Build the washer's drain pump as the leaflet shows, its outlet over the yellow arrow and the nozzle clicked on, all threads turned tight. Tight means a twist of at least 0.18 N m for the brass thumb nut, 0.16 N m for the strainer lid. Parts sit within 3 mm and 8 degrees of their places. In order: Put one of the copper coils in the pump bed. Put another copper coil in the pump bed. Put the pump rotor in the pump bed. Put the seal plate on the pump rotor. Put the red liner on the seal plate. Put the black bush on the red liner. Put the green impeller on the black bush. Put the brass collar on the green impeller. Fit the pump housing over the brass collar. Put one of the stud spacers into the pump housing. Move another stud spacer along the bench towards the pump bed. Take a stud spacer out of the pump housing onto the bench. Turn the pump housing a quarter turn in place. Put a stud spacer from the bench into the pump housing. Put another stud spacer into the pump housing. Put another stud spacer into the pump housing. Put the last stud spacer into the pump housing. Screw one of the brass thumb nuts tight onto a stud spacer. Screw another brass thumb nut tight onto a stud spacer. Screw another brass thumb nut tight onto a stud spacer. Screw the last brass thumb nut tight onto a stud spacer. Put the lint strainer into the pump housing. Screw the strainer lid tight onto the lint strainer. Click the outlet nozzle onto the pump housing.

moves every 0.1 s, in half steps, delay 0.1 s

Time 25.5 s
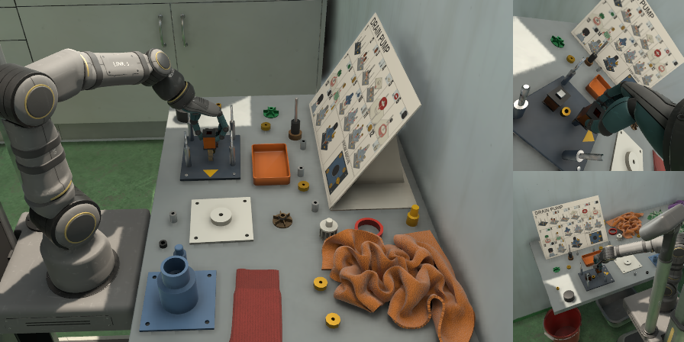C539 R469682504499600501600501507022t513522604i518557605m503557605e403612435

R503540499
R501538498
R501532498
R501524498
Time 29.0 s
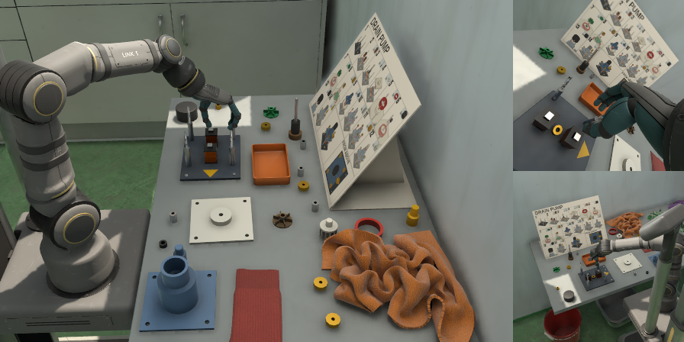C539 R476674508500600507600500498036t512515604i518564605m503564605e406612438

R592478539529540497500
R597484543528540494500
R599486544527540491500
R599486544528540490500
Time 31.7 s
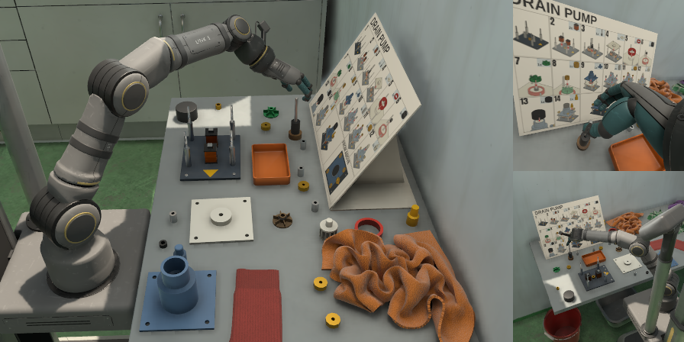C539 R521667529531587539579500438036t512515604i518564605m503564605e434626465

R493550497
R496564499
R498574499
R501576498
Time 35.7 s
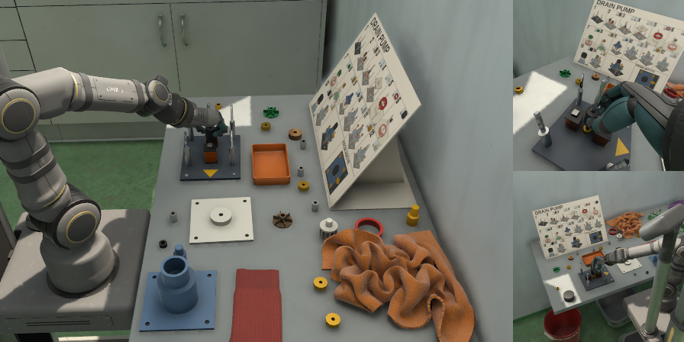C539 R468683511499586550600500503016t513526604i518556605m503553605e398612427

R503504499
hold
hold
hold
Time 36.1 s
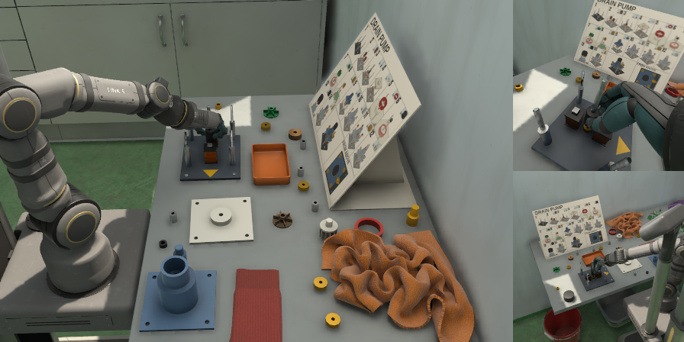C539 R468684511498587550600500503016t513526604i518556605m503553605e399612428

hold
R501502498
R503502499498500499500
R503504499496500499500
R503504499
R501506498
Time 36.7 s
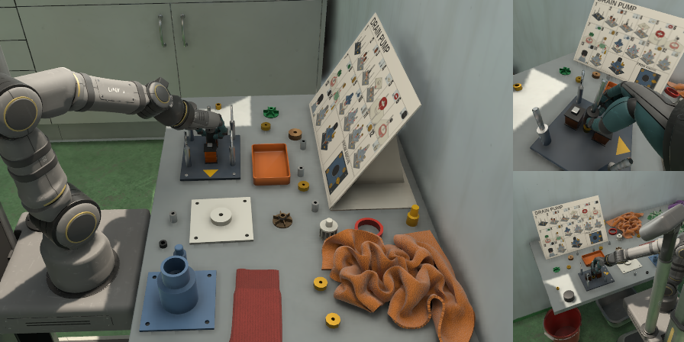C539 R468684511499587549600500503016t513526604i518556605m503553605e399612428

R501508498t501509498m501498499
R501510498
R503510499
R501512498
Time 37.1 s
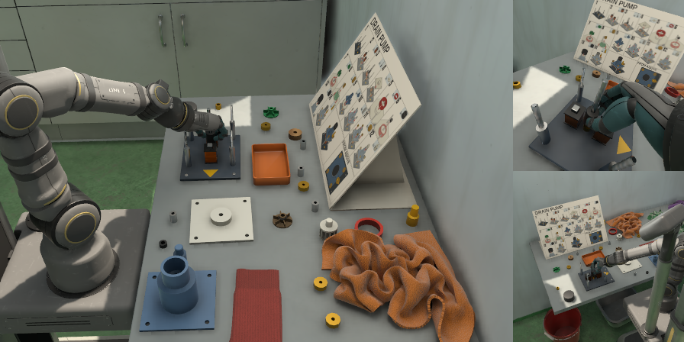C539 R468686511499588548600499503016t513526604i518556605m504553605e399612429

R501512498
R501516498
R502516501
R502512501
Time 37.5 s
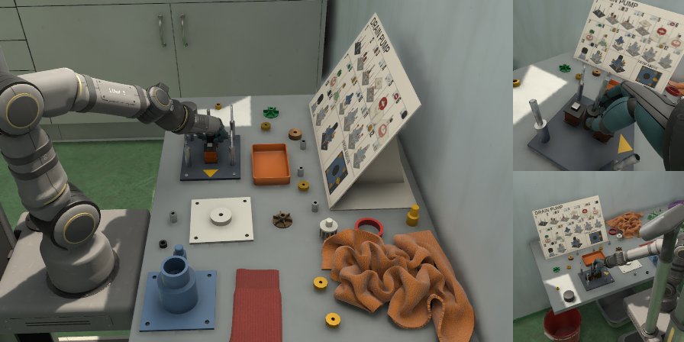C539 R468687511499587549600499503016t513526604i518556605m504553604e399612430

hold
R501506498
hold
hold
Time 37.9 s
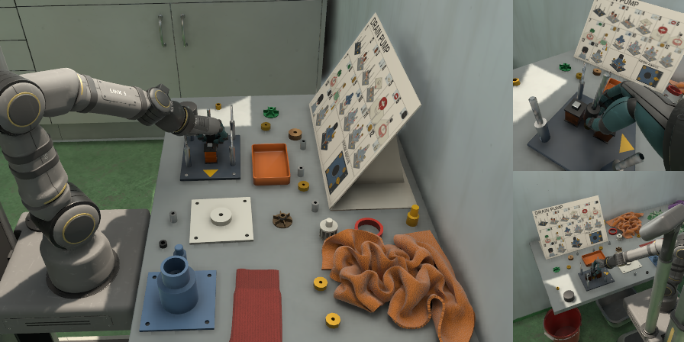C539 R468688511499587549600499503016t513526604i518556605m504553604e400612431

hold
R503498499498498499500
R503494499500494500500
R503492497500488500500
R503490497500480500500
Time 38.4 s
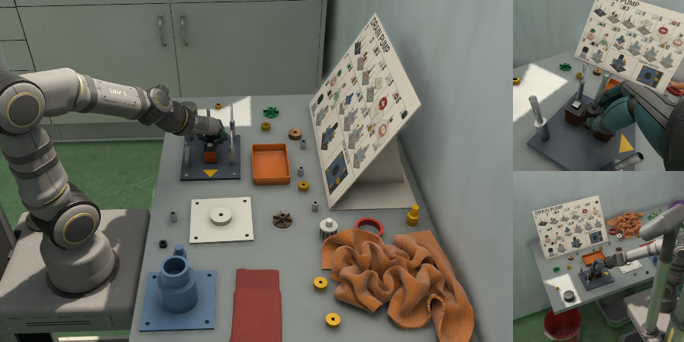C539 R468688511499588548600499504016t513526604i518556605m504553604e400612430

R503490497500478500500
R503492497500480500500
R503496497500486500500
hold
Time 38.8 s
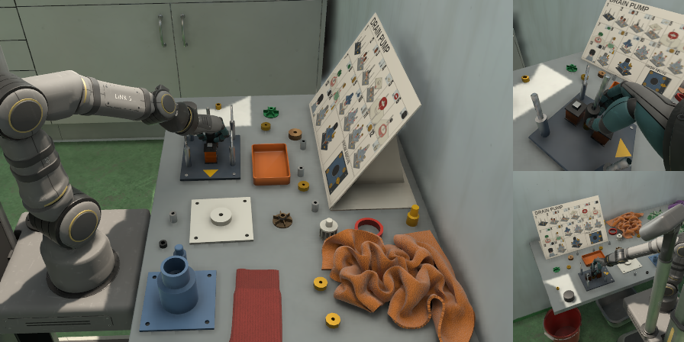C539 R469687511493588548599499516016t512526604i518556605m504553604e402612428

R501498498
Rt503509498
hold
hold
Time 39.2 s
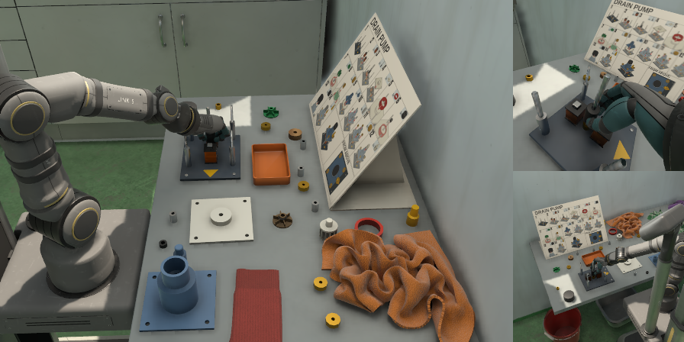C539 R469687510492588547598499519016t512526604i518556605m504553604e403612427

R501502498
R501504498
R501506498
R501506498
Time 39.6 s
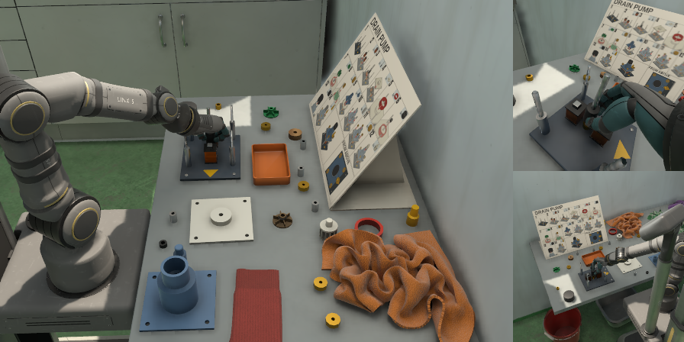C539 R469687510492588547598499519016t513526604i518556605m504552604e403612427

R501508498
R501508498
R501510498
R501510498
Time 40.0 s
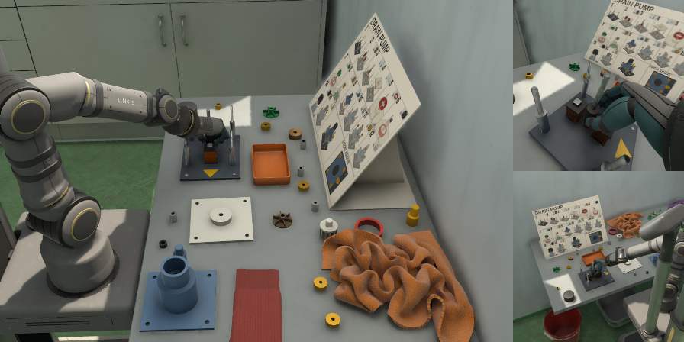C539 R469688510492588547598499519016t513526604i518556605m504552604e403612428

R501512498
R501512498
hold
hold
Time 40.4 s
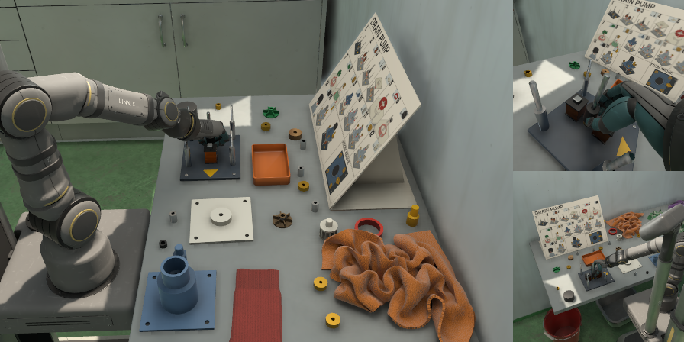C539 R468690510492588547598499519016t513526604i518556605m504552604e403612429

hold
R503498499t501507498i500494498
R503496499t500502500i500498500m500499500
R503494499t500499500i500501500m500501500
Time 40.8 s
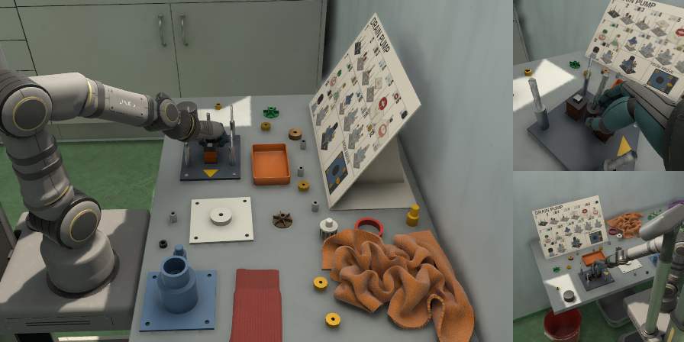C539 R468691510492588547598499519016t514526604i518556605m504552604e403612429

R501490498t500499500i500501500m500502500
R501474498t500498500i500502500m500503500
R501454496t500498500i500502500m500503500
R504428484t500494500i500505500m500505500
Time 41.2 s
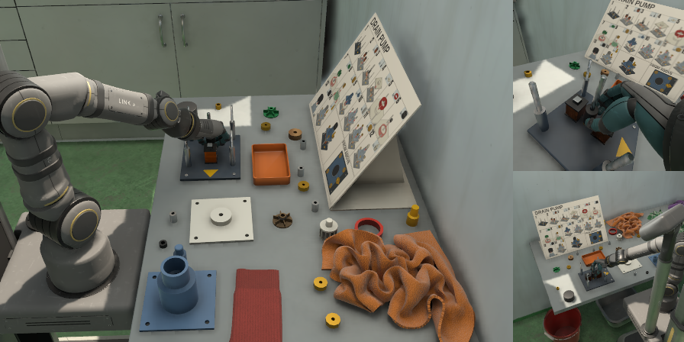C539 R469689510492588547598499519020t513524605i518558605m504554604e403612428

R506414470500504500500t500497500i500501500m500503501
R506426457494516500500t500493500i500505500m500508501
R507450451486528499500t500489500i499510500m500512501
R507476445481538499500t500486500i499513500m500515500
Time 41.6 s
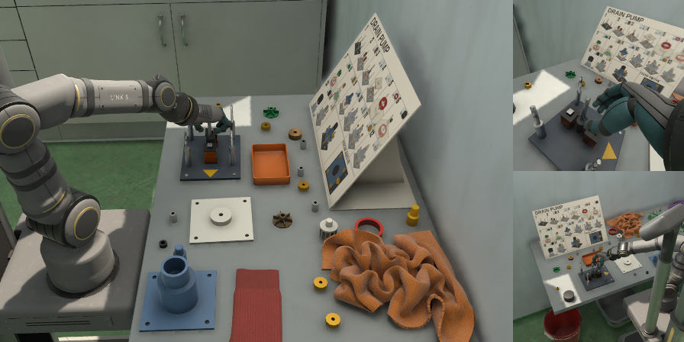C539 R469677506493588547599499516029t513519605i518561606m504559605e400613420

R510492437478542500500e470506499
R511504429478544500500e477504499
R513510423478544502500
R514514422479542505500
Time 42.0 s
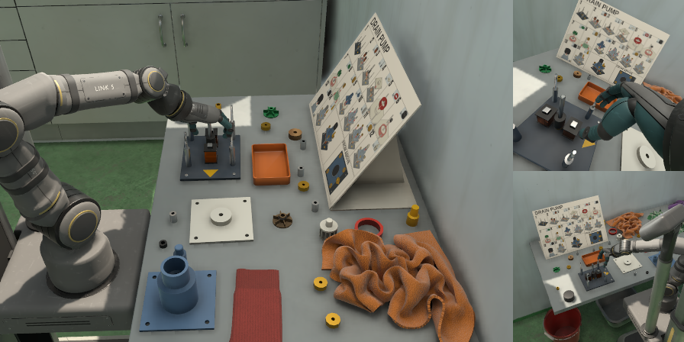C539 R471674496503593537600499493055t513506605i517574606m504574605e394615419

R515514420479542505500
R515516420480542507500
R513516419480544507500
R515516420481544510500
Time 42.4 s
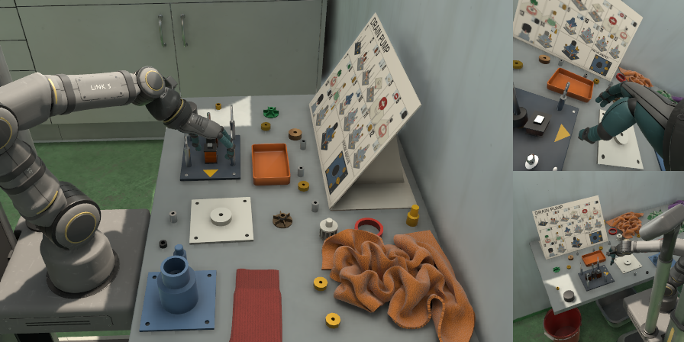C539 R473677482508597524595499469057t513505605i517574606m504574605e392615420

R515516418481542510500
R518520412480542512500
R518524406482542512500
R516524416484540513500
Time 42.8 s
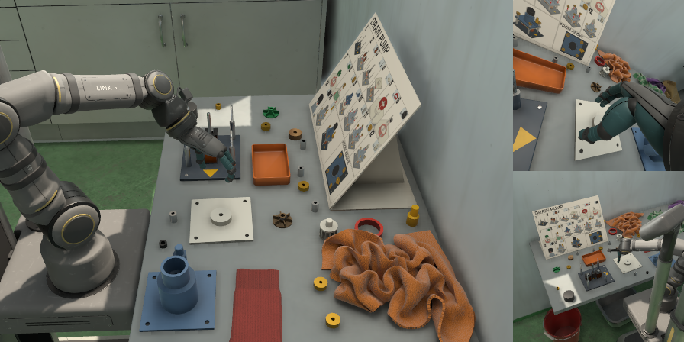C539 R475680468507599511584500446057t513505605i517574606m504574605e392614423

R512524432487536512500
R509522456489528511500
R507520473491520507500
R505518487
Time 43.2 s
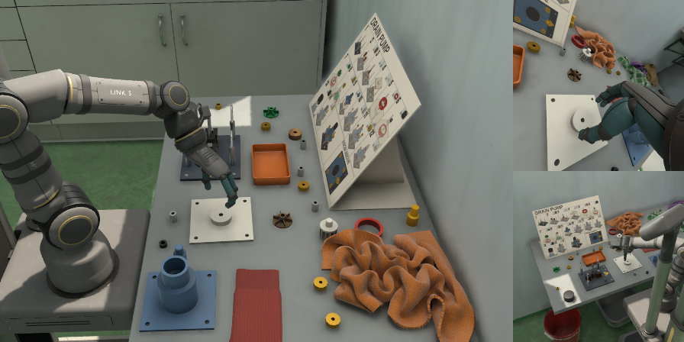C539 R477684455502600502571501429057t513505605i517574606m504574605e395613427

R502514494497506501500
R501512498
R500508500
hold
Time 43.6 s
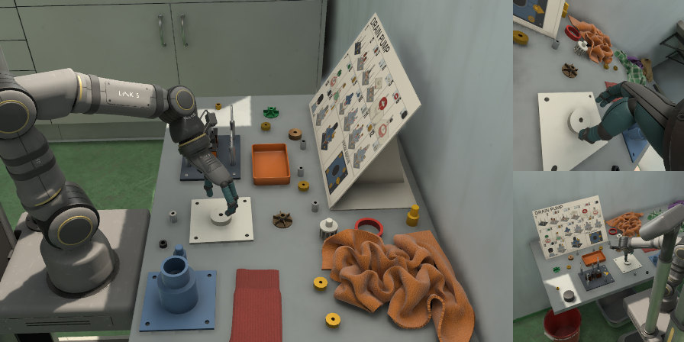C539 R477687454500600500567500426057t513505605i517574606m504574605e398612429

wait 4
R503500499
hold
hold
R502516501
R502530501
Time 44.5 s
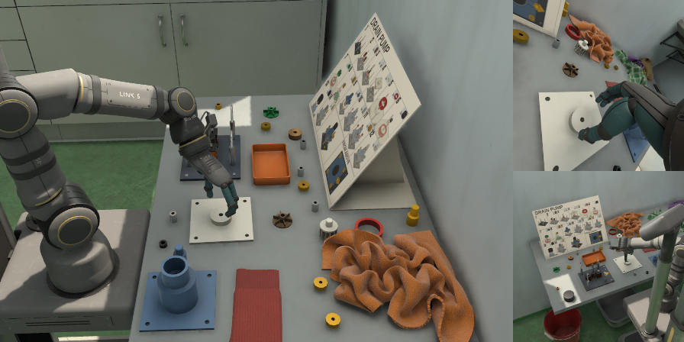C539 R478687454500600500567500426057t513505605i517574606m504574605e398612429

R501540503
R500540500t500502500i500498500m500497500
R500534500t500508500i500493500m500492500
R501528498t500511500i500489500m499489500
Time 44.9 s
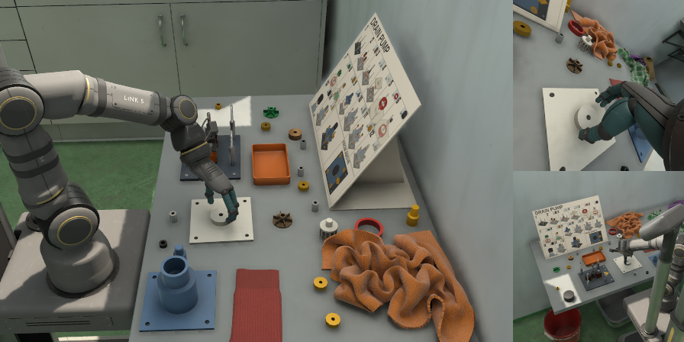C539 R478693454500600500567500426056t513505605i517574606m504574605e400612431

R500518500t500501500i501500500m499500500
Rt500507499i500496500m500498500
Rt500513498i500492499m500496499
Rt501517497i500489498m500493499
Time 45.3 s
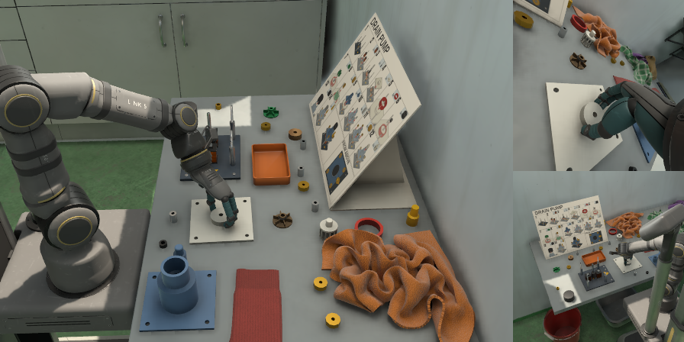C539 R477697454500600500567500426043t513512605i518568606m503568605e402612432

Ri500490498
Rt501516497i499488498m500493499
hold
hold
Rt501511498i500493499m501496499
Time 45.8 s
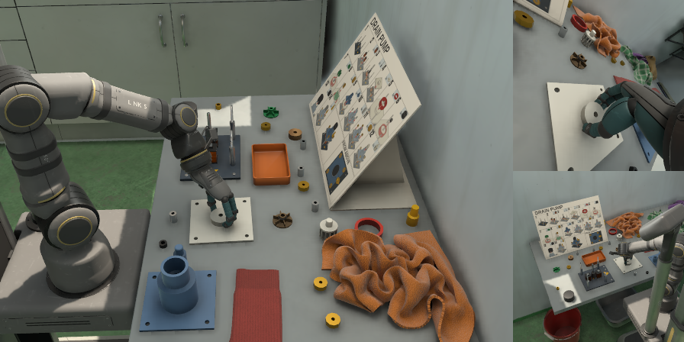C539 R477697454500600500567500426036t513515604i518565605m503564605e402612432

hold
R503490499
R503474499t500512498
R503448499
R501422498
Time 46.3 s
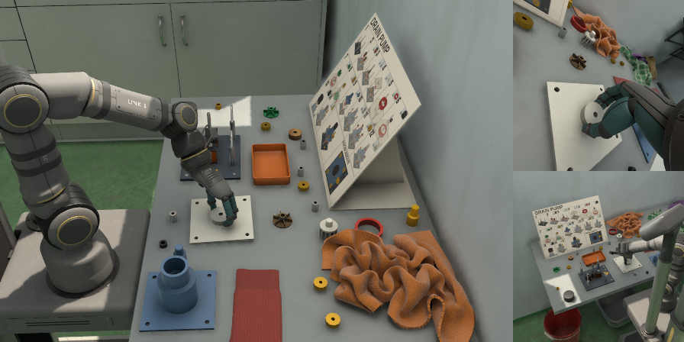C539 R478695454500600500567500426037t513515604i518565605m504564605e401612432

R500400506i499492499
R499386519t501514497i499491499e481504477
R495390545t501516497i499490499m500495499
R490406574t501517497i500489498
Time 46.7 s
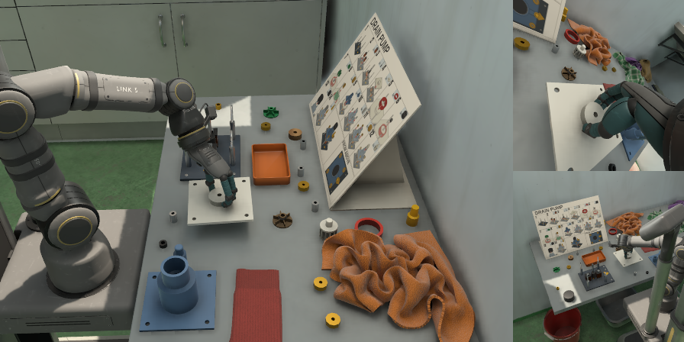C539 R477680455500600500567500426037t513515604i518565605m504564605e397612429

R486432600m500494499
R484454616500502500500
R483468624
R481476628
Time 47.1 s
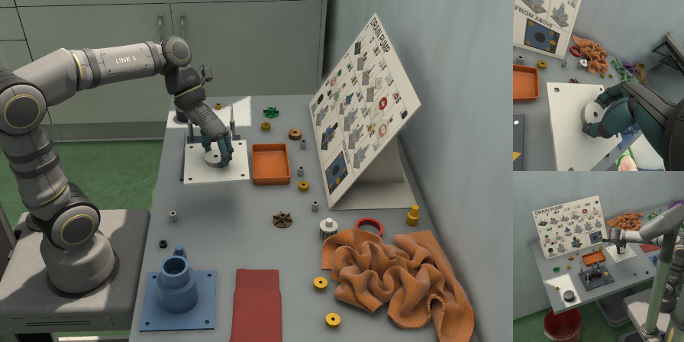C539 R475667470500600500567500425036t513515605i518564605m503564605e401612432

R481478630502502501500
R481478628
R481480624502502501500
R483486614
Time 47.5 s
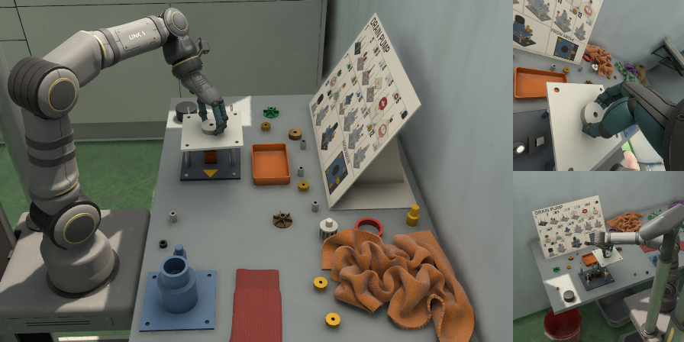C539 R472663492500600500566500424036t513515605i518564605m503564605e412612443

R486494595500502500500
R491504572
R495510545
R498514521
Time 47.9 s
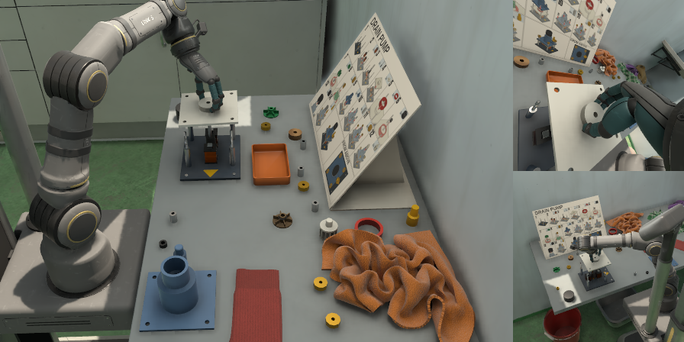C539 R469661510500600500565500424036t513515605i518564605m503564605e420617456

R500512504
R501510498
hold
hold
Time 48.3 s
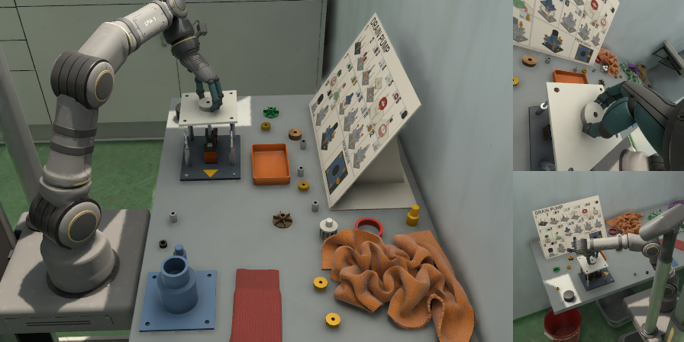C539 R469664513500600500565500424036t513515605i518564605m503564605e421618458

hold
R501502498501502503500
R501504496499502504500
R501506496498504506500
R501506496
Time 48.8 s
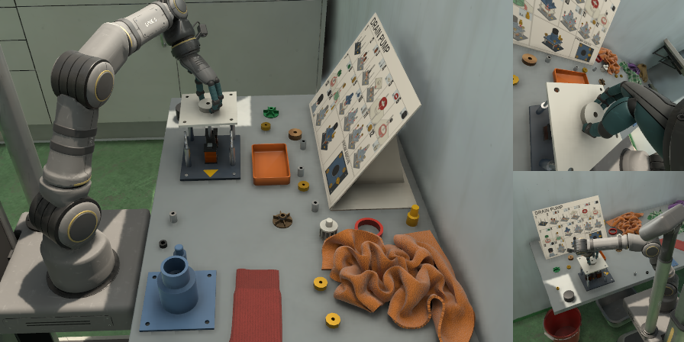C539 R469665513499600500564500423036t513515605i518564605m503564605e421618458

R501508496t502517496i499490498
R501510496
R501512496
R501514498
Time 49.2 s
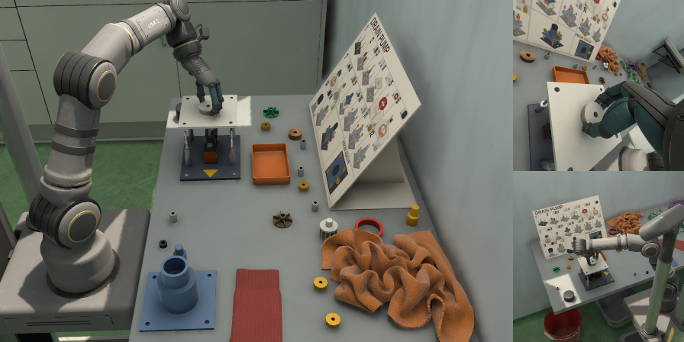C539 R469666512498600499563501423036t513515604i518565605m503564605e422618459

R501514498
R501516498
R501514498
R501514496
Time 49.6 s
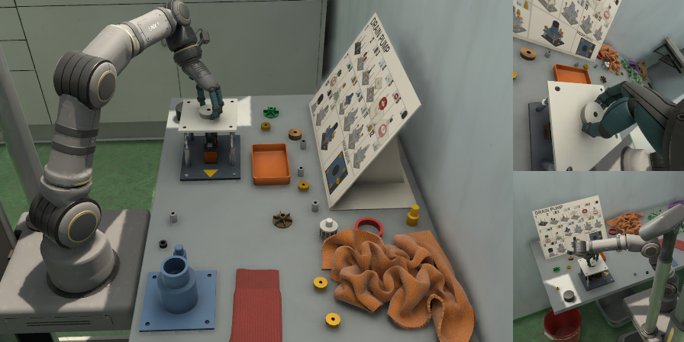C539 R469669512498600499563501423036t514516604i518565605m503564605e422618459

R501516496
R501518496
R501520498
R501520498
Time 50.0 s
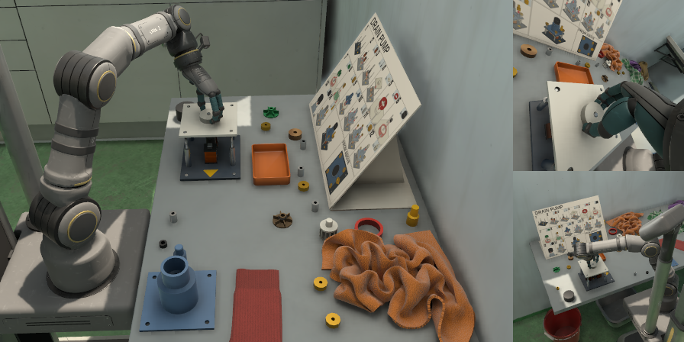C539 R469672512498600499563501423036t513516604i518565605m503564605e422618459

R501522498
R501522498
R501522498
R501522498
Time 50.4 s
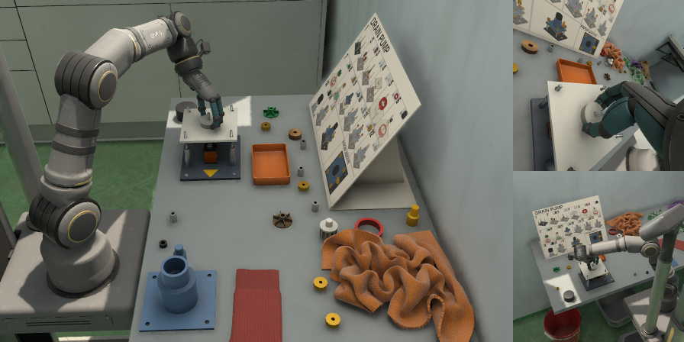C539 R469676512498600499563501423036t513516604i518565605m503564605e422619459

R503520499
R501520498
R501518496
R501516496
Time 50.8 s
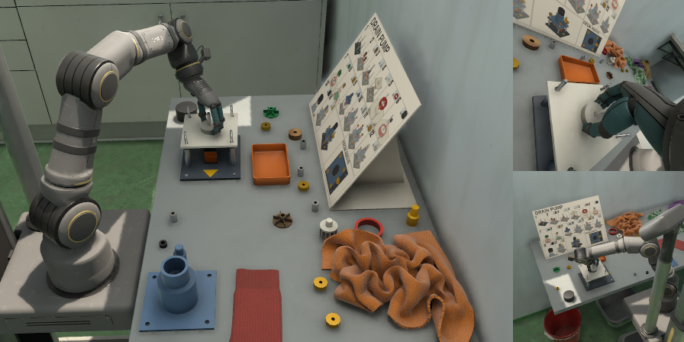C539 R469680512498600499563501423036t513516604i518565605m503564605e423619460

R503510499
hold
R501502498
hold
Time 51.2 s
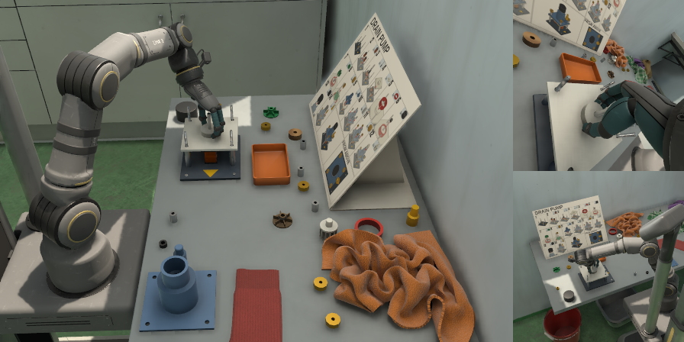C539 R469682512498600499563500423036t513515604i518565605m503564605e423619460

hold
R501500498t501512498i499492499m501495499
R501498498t500504500i500497500m500498500
R501496498t500499500i500501500m500501500
R501492496
R503484488500496500500i500501500m500501500
R507478473500492500500t500499500i500501500m500502500
R513478441500484500500t500495500i500505500m500505500
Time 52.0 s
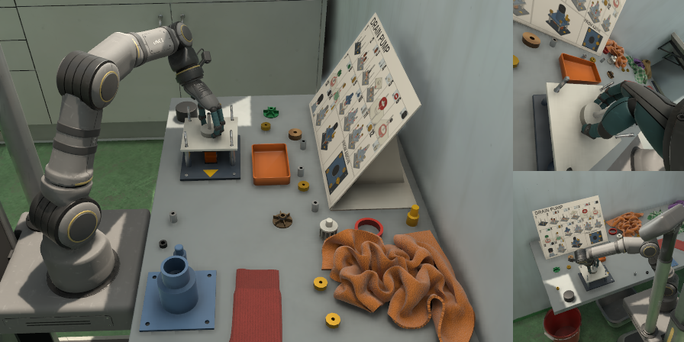C539 R469681512498600499564500423040t513513605i518566605m503565605e422619459

R521486409500480500500t499490500i500510500m500510500
R528496386500474500500t499485499i500515500m500514500
R535502378500468500500t499489500i500510500
R552504379500464500500
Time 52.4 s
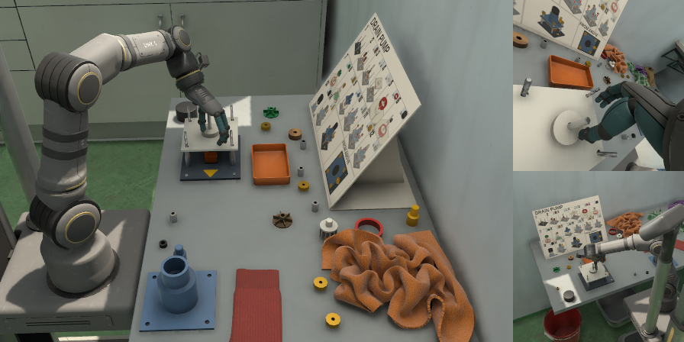C539 R472678500498600499571501430061t513502605i518577606m503575606e416614449

R570506388501464498500t500499500
R587506399501466498500
R598508410501468498500
R608506418500470500500
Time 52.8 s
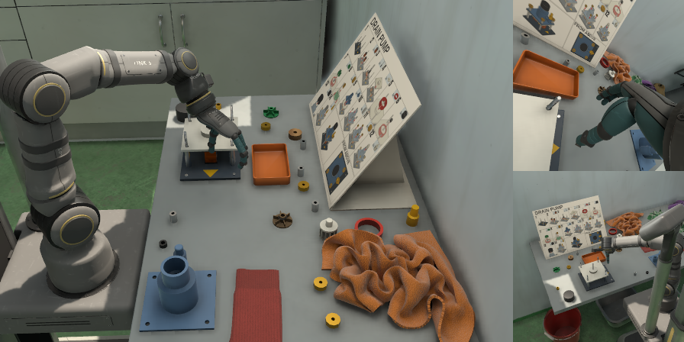C539 R482679480499600499584501446071t513497605i518581606m503581605e407612438

R616506425500470500500
R619506433501474498500
R623508439501474498500
R624508442501474498500
